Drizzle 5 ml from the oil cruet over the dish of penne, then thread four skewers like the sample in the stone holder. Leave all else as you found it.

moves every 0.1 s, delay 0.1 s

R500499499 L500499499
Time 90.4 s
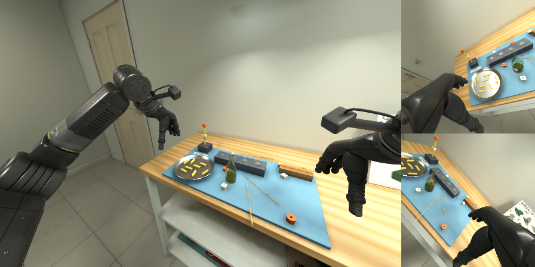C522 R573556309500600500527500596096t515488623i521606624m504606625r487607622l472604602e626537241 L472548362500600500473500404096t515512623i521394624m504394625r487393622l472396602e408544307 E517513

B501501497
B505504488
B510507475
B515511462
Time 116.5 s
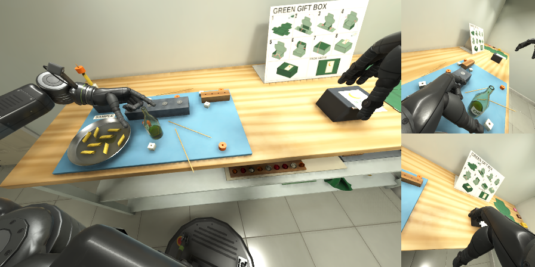C552 R579545310500600500533500594096t515488623i521606624m504606625r487607622l472604602e627527240 L448574333568557453443500418072t515512623i515395624m506457574r490460566l479461559e370547265 E520543

hold
hold
L503487503501501502500t500493502i500506502
L504475508502501505500t500487502i500513502
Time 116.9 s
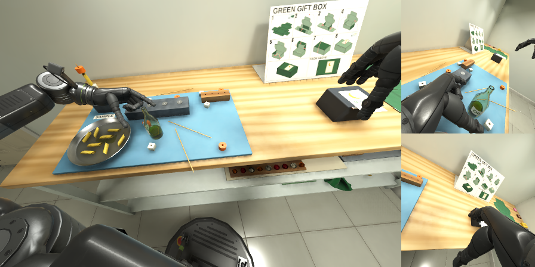C552 R579545310500600500533500594096t515488623i521606624m504606625r487607622l472604602e627527240 L448574333567557453443500418071t515512623i515395624m506457574r490460566l479461559e370547265 E520543

L506462513502502508500t500485501i500516498
L507454517502501510500t500488496i500512495
L506449521503500511500t500490491i500510488
L503449524502497511500t500488484i501511485
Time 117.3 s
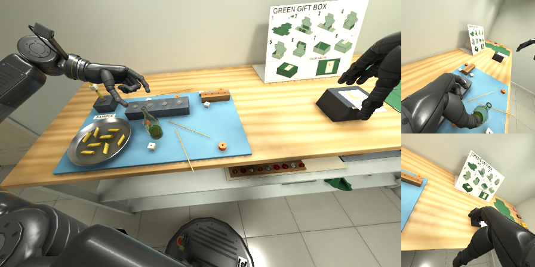C552 R579545310500600500533500594096t515488623i521606624m504606625r487607622l472604602e628527240 L450558340559566454442496419045t516495623i515413622m506457574r490460566l479461559e373549274 E520543

L497453527500493511500t500491486i501510488e520495539
L491461528498488511500t501489491i502510494e520489533
L486474526497485509500t501489496i501509498
L483487522496483507500t501490499i501512500
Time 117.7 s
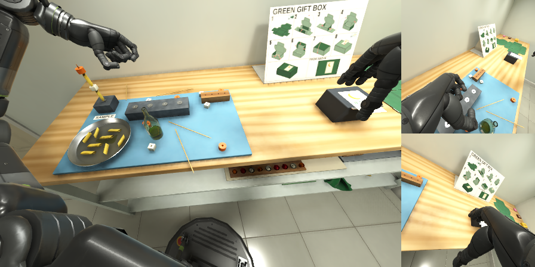C552 R579545310500600500533500594096t515488623i521606624m504606625r487607622l472604602e627527240 L447541352554574460454486412025t516482607i517427608m506457574r490460566l479461559e381547290 E520543

L482494520495482505500t501491499i501510500
L482496519495482504500i501505500
L483497519495481504500t501496500i501503500
L484497518496482505500t500499500
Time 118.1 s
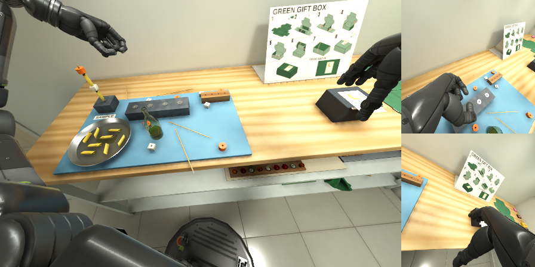C552 R579545310500600500533500594096t515488623i521606624m504606625r487607622l472604602e628527240 L439539361558575469479477405009t517471606i518437608m506457574r490460566l479461559e384545294 E520543

L484497518496482505500t500500498i501507497m500500499r500500499l500500499
L484497518496482505500t500501500i500501500m500499500r499500500l501500500
L484496517495482505500t500498500i500501500
L484496517495482505500t501491497i501506497m500500499r500500499l500500499
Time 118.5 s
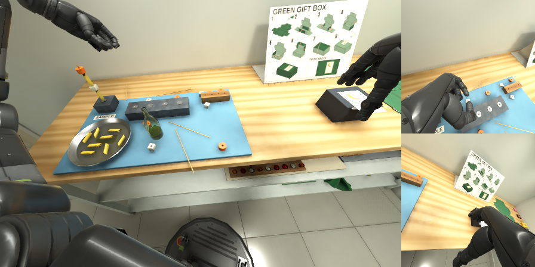C552 R579545310500600500533500594096t515488623i521606624m504606625r487607622l472604602e628527240 L432539370559578479506470405007t518471606i519441607m506456574r490460565l479461559e386543296 E520543

L484496517496482505500t500499500i499499500m500500501r500500501l500500501
L485497517496482505500t500500501m500500501
L485496517496482504500m500500501r500500501l500500501
Re500501500 L485496518495481504500e512487509
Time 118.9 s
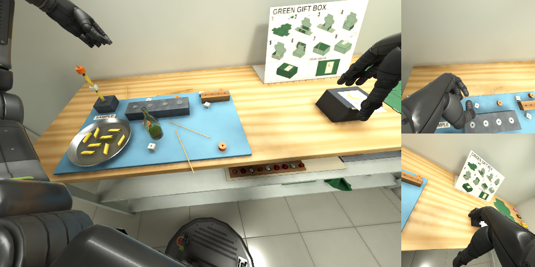C552 R579545310500600500533500594096t515488623i521606624m504606625r487607622l472604602e628527240 L425538378558580489532465412004t518467606i518440607m506456575r490460566l479461560e390540300 E520543

L484496518495481505500
L484496518496482505500
L485496518496482505500
L484497518495482505500
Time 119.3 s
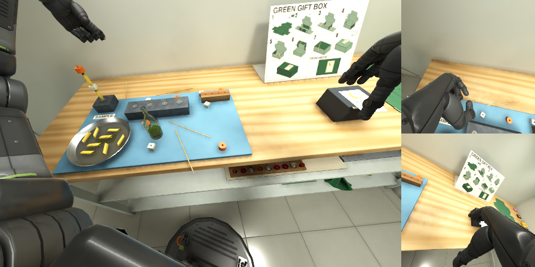C552 R579545309500600500533500594096t515488623i521606624m504606625r487607622l472604602e627527239 L417536386555583499556462427005t518468607i518439607m506456574r490460566l478461560e395534304 E520543

L484497518496482505500
L484498519496482505500
L486501517496482505500
L488506514496482506500
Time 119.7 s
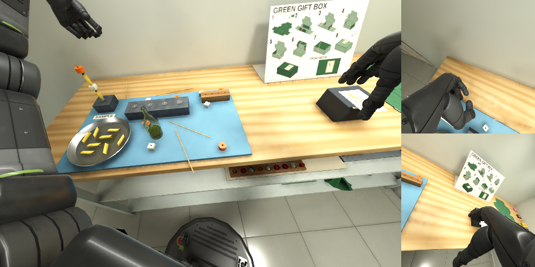C552 R578545309500600500533500594096t515488623i521606624m504606625r487607622l472604602e627527239 L410536394549587506575461447005t518468607i518439607m506456574r490460566l478461560e405527310 E520543

L489513511497481507500
L491519508498482507500
L493526504498482508500
L496530501498482508500
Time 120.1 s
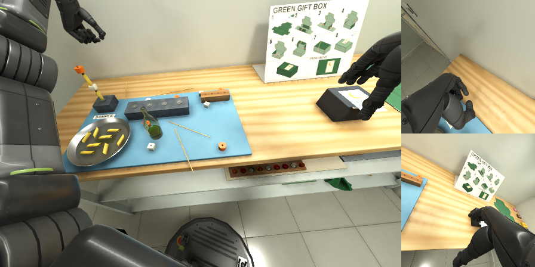C552 R578545309500600500533500594096t515488623i521606624m504606625r487607622l472604602e627526239 L405543399538591514590467471005t518468607i518439607m506456574r490460566l478461560e413526314 E520543

L498534497498482508500
L500538495498483509500e491519500
L501541494499483509500
L502540494499483509500
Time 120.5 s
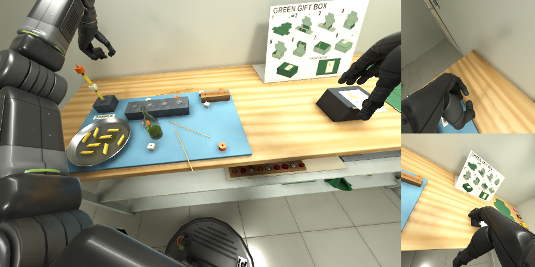C552 R578545309500600500533500594096t515488623i521606624m504606625r487607622l472604602e627527239 L404559399522596519598479496005t518468607i518439607m506456574r490460566l478461560e410534315 E520543

L501541493499483509500
L502541494498483509500
L501540494498484508500
L502536495499485508500
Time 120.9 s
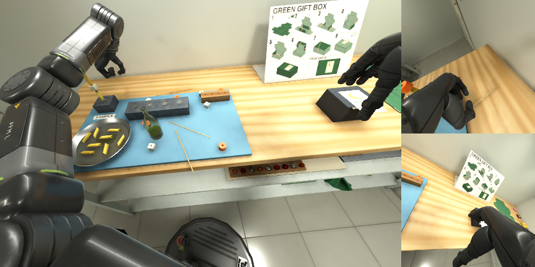C552 R578545309500600500533500594096t515488623i521606624m504606625r487607622l472604602e627527239 L403577397504598520598491520005t518468607i518439607m506456574r490460566l478461560e409542316 E520543

L501529495499488506500
L501521496499491504500
L501510497500495502500
hold
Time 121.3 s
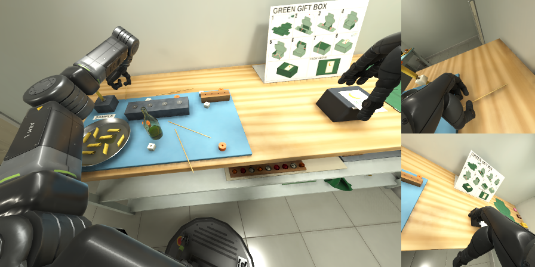C552 R578545309500600500533500594096t515488623i521606624m504606625r487607622l472604602e627527239 L403589396494598519594499535005t518468607i518439607m506456574r490460566l478461560e413548318 E520543

hold
hold
L500498499
hold
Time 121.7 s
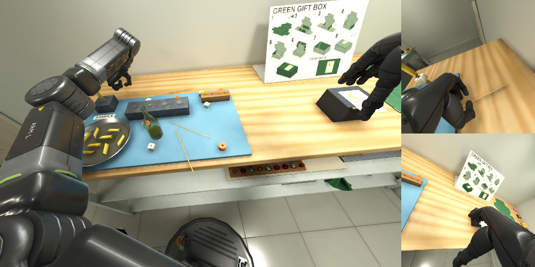C552 R578545309500600500533500594096t515488623i521606624m504606625r487607622l472604602e627527239 L403589396493598519593500536005t518468607i518439607m506456574r490460566l478461560e414549319 E520543

hold
hold
L499505499499499500500e504499502
L497513501
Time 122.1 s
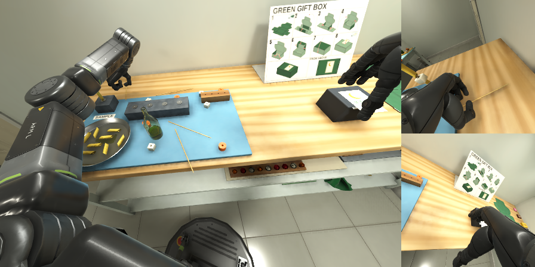C552 R578545309500600500533500594096t515488623i521606624m504606625r487607622l472604602e627527239 L403589396493598519593499536005t518468607i518439607m506456574r490460566l478461560e414549319 E520543

L497517502
L498516502499500500500
L499512501
L500509500
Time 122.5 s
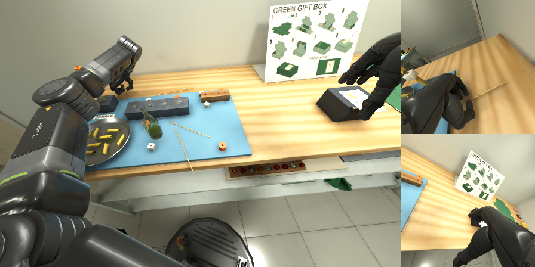C552 R578545309500600500533500594096t515488623i521606624m504606625r487607622l472604602e627527239 L402596397493598517593500537005t518468607i518439607m506456574r490460566l478461560e416550320 E520543

L500505499
hold
hold
hold
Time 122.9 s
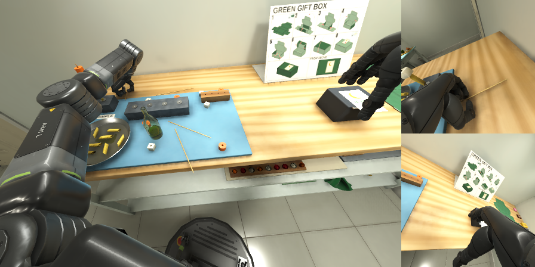C552 R578545309500600500533500594096t515488623i521606624m504606625r487607622l472604602e627526239 L402598397493598517593500537005t518468607i518439607m506456574r490460566l478461560e416552320 E520543

Lt500495500i501504501
hold
Li501505500
Li500506500
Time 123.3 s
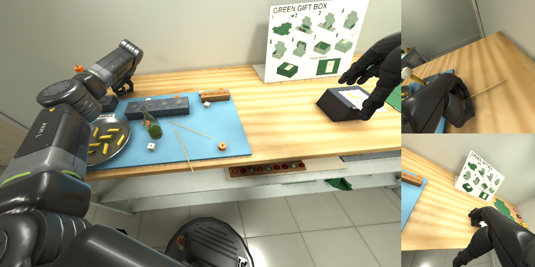C552 R578545309500600500533500594096t515488623i521606624m504606625r487607622l472604602e627526239 L402598397493598517593500537000t518463607i519443608m506456574r490460566l478461560e416552320 E520543

Lt500499500
Lt500499500i500504500
Lt500498500
Lt500500499i500502499
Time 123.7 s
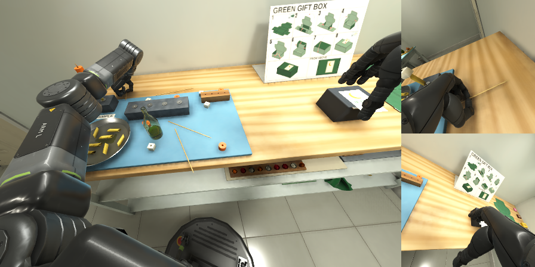C552 R578545309500600500533500594096t515488623i521606624m504606625r487607622l472604602e627527239 L402598397493598517593500537000t518462607i519447609m506457574r490460566l478461560e416552320 E520543

Lt500498498i501503498m500500499r500500498l501500499
Lt500497498i501504497m500500497r500500497l501500497
L501496499i501504497r500500497
L501491499m500500497r500500497l501500497
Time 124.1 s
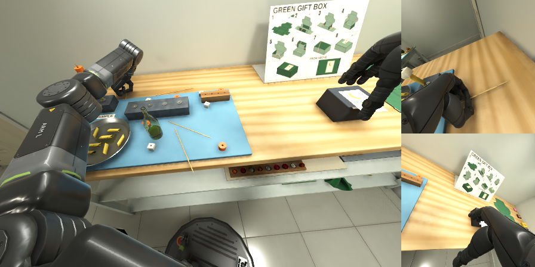C552 R578545309500600500533500594096t515488623i521606624m504606625r487607622l472604602e627527239 L402598397493598517593500537000t518462606i519449607m506457572r490460564l479461558e416552320 E520543

L500485499i500503499m500500497r500500497
L500480498m500500497r500500497l500500498
L501482498t501496498m500500497r500500497l500500498
Lm500500497l500500498
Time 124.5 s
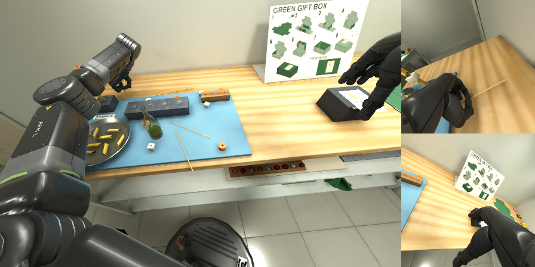C552 R578545309500600500533500594096t515488623i521606624m504606625r487607622l472604602e627527239 L402592397493598517593500537000t517462606i519449608m506456569r490460561l479461555e416550320 E520543

hold
L500499499m500499498r500499498l500499498
hold
L502497498
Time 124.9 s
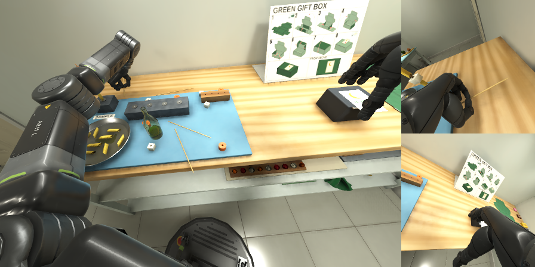C552 R578545309500600500533500594096t515488623i521606624m504606625r487607622l472604602e627526239 L402591397493598517593500537000t518462606i519449608m506456566r490460558l479460553e417549320 E520543

L510493495500503500500m500500499r500498499l500499500
L520488492500506500500
L531483488500510500500
L539478484499513500500e490491494
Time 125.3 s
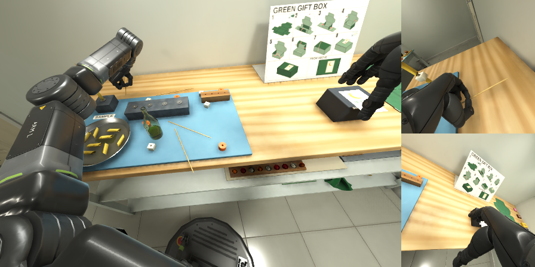C552 R578545309500600500533500594096t515488623i521606624m504606625r487607622l472604602e627526239 L407588395494598517595500531000t518462606i519449608m506456565r490458557l478459552e415548319 E520543

L544475483499515499500e494488497
L545475483499515499500e497483497
L547476482499515499500e500477497
L546474482499516499500e503474498
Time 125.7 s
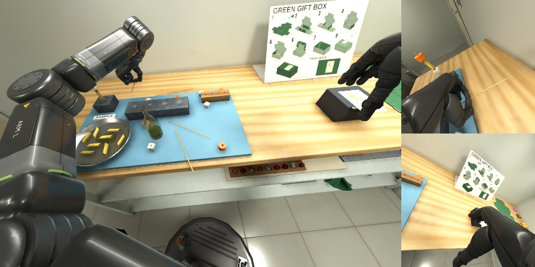C552 R578545309500600500533500594096t515488623i521606624m504606625r487607622l472604602e627527239 L426579389498598517599500510000t518462606i519449608m506456565r490458557l478459552e411544317 E520543

L546475482499516498500e506475499
L548478482498516499500e511477501
L548482482499516499500e511476501
L549487480499517499500e512474498
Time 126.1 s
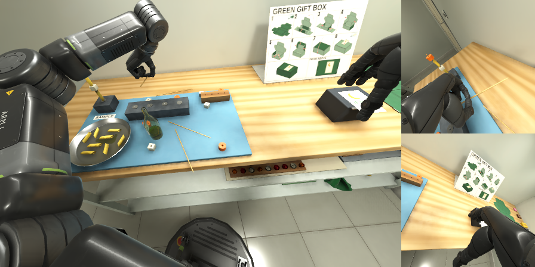C552 R579545309500600500533500594096t515488623i521606624m504606625r487607622l472604602e627527239 L446570382503599516599499487000t518462606i519449608m506456565r490458557l478459552e413534317 E520543

L549493478500518499500e513472497
L548498477500519499500e513473496
L547507477500518499500e516476497
L546510478501518499500e515483499
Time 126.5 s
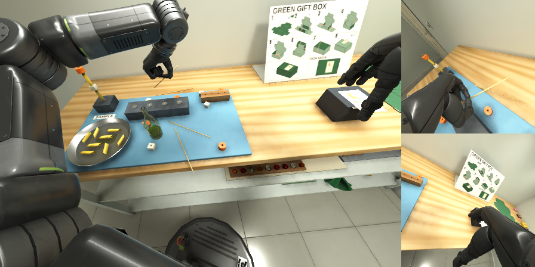C552 R578545309500600500533500594096t515488623i521606624m504606625r487607622l472604602e627527239 L466568373508599514592498462000t518462606i519449608m506456565r490458557l478459552e418522316 E520543

L546516476501519499500
L545519476501519499500
L544520477502519499500
L543521477502519499500e519503507
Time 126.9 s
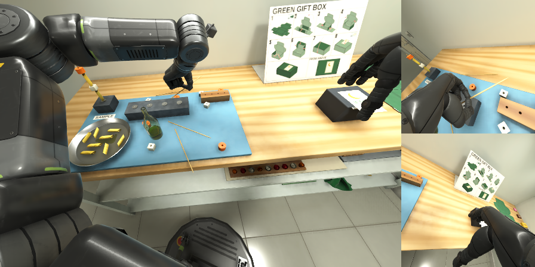C552 R578545309500600500533500594096t515488623i521606624m504606625r487607622l472604602e627527240 L485576364512598513579498439000t518462606i519449608m506456565r490458557l478459552e425519317 E520543

L543521476502518499500
L543520476502518499500
L540520478501517499500
L536520481501515499500
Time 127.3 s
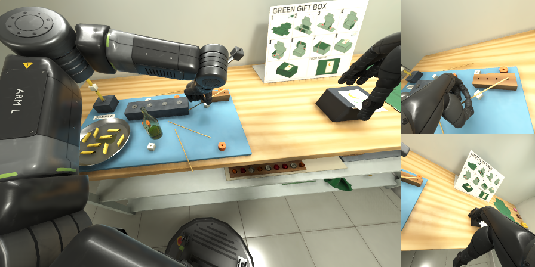C552 R578545309500600500533500594096t515488623i521606624m504606625r487607622l472604602e627527239 L504585355517598512560500420000t518462606i519449608m506456565r490458557l478459552e433521320 E520543

L523520487501510499500
L512520493501505500500
L503518498500502500500
L499514499
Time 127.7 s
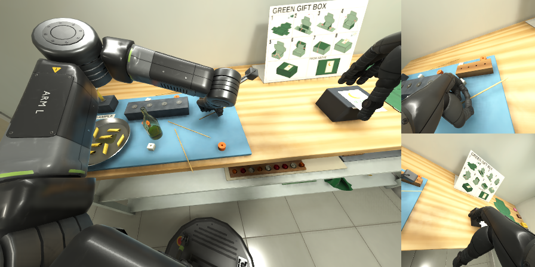C552 R578545309500600500533500594096t515488623i521606624m504606625r487607622l472604602e627527239 L513594350518598511550501413000t518462606i519449608m506456565r490458557l478459552e440525323 E520543

L498507500
L499502499
hold
hold
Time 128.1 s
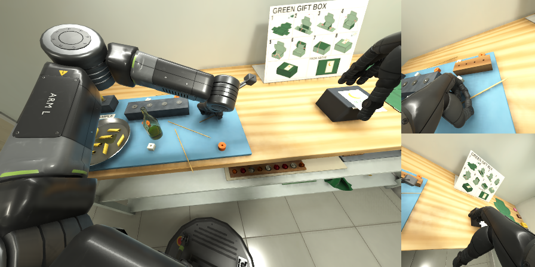C552 R578545309500600500533500594096t515488623i521606624m504606625r487607622l472604602e627527239 L513597350518598511549500413000t518462606i519449608m506456565r490458557l478459552e441527324 E520543

hold
hold
L499499500
hold
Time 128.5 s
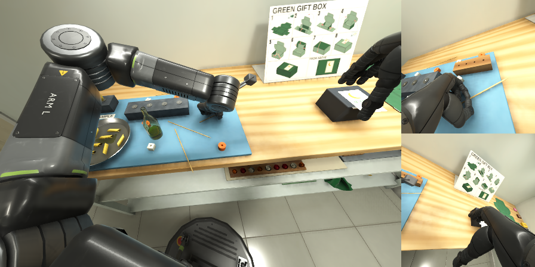C552 R578545309500600500533500594096t515488623i521606624m504606625r487607622l472604602e627527239 L513597350518598511549500413000t518462606i519449608m506456565r490458557l478459552e441527324 E520543

hold
hold
Lt500498499i500501499
L498498499t500499500i500501500
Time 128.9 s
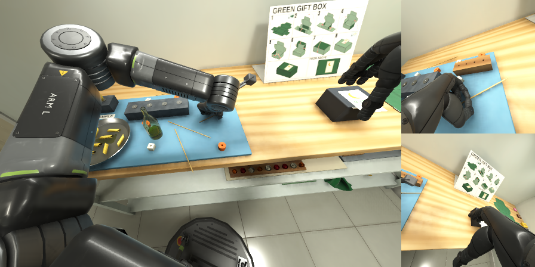C552 R578545309500600500533500594096t515488623i521606624m504606625r487607622l472604602e627527239 L513597350518598511549500413000t518462606i519449608m506456565r490458557l478459552e441528324 E520543

L498497499t500501500i500499500
L498495499t500502500i500498500
L498492498t500503500i500497500
L497486497t500506500i499492500m500500502r500500502l500500502
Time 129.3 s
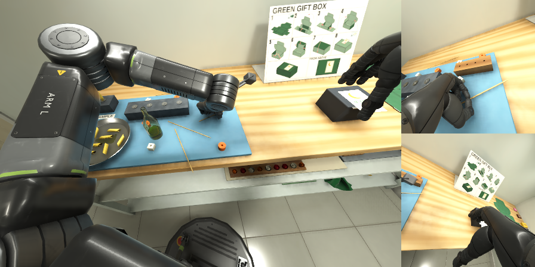C552 R578545309500600500533500594096t515488623i521606624m504606625r487607622l472604602e627527239 L512595350518598511549500413000t518463606i519448608m506456565r490458557l478459552e440527323 E520543

L495475497t500506500i499491500m500499504
L494466497t500503500m500500506r500503504l501502503
L495466496m500500506r500503504l501502503
L496472497m500501505r500502504l500500503e493486494
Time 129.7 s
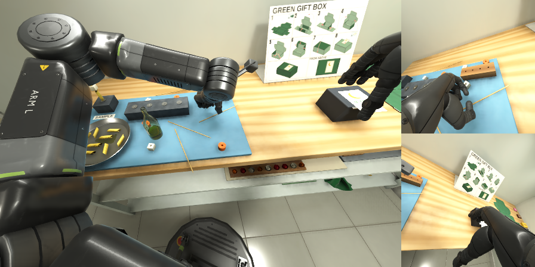C552 R578545309500600500533500594096t515488623i521606624m504606625r487607622l472604602e627527239 L511585349518598511549500413006t517468606i518438608m506455570r490459561l479460555e438523322 E520543

L498484498m500500502l500500503
L499494499m500500502r500500502
Lm500500501r500500502
L499499500l500500501
